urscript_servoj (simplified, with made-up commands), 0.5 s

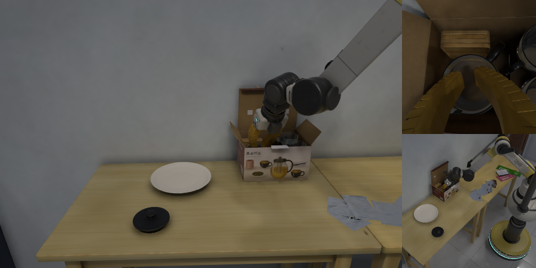R joints -34 53 143 -12 62 -156, 665 364 93, 49 10 -87, 21 -98 0, 17. Torso joints 91. Camera -179 553 475, 93 0 -36, -1 -100 -3
servoj([-0.5858, 0.9280, 2.4910, -0.2095, 1.0852, -2.7149])
rq_move(216)
set_torso([0.091])

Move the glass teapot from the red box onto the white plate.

servoj([-0.5846, 0.9505, 2.5037, -0.2081, 1.0872, -2.7165])
rq_move(161)
